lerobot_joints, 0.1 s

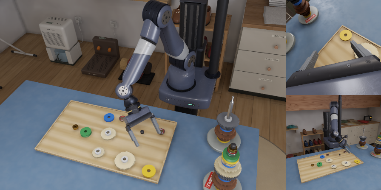R joints 23 36 98 60 53 62, 531 -29 108, 41 57 -71, 82 -58 0, 102. Torso joints 468. Base. Camera 1192 248 1017, -67 -29 -68, -34 94 -6
{"j1.pos": 22.5, "j2.pos": 35.8, "j3.pos": 98.0, "j4.pos": 59.7, "j5.pos": 52.8, "j6.pos": 61.9, "grip.pos": 93, "t1.pos": 467.6, "forward.pos": 0.0, "left.pos": 0.0, "turn_left.pos": 0.0}

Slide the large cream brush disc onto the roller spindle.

{"j1.pos": 26.1, "j2.pos": 43.2, "j3.pos": 88.8, "j4.pos": 58.5, "j5.pos": 54.1, "j6.pos": 62.8, "grip.pos": 93, "t1.pos": 467.6, "forward.pos": 0.1, "left.pos": 0.0, "turn_left.pos": 0.0}
